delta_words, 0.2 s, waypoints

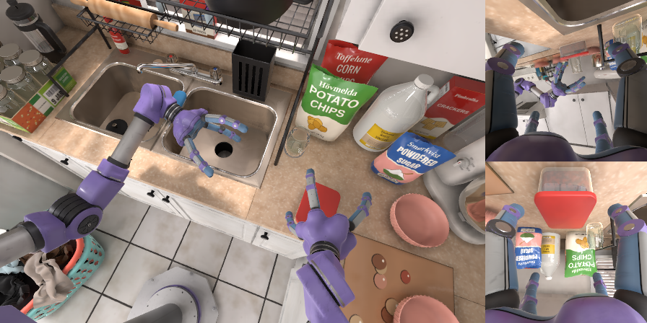R 246 646 169, 33 63 70, -45 -55 71, 195, tips 0 -110 179, 109 0 179, 0 109 179, -109 0 179. L -45 651 343, 79 29 -54, 34 51 79, 195, tips 0 110 179, 110 0 179, 0 -110 179, -110 0 179. Camera 1714, 2 90 43, 100 -2 0

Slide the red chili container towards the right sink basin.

R down 1 near 2 tipaway 0t500500500i500500500m500500500r500500500 L right 48 down 5 near 10 tipnear 9 cw 6 tipleft 2t500500500i500500500m500500500r500500500
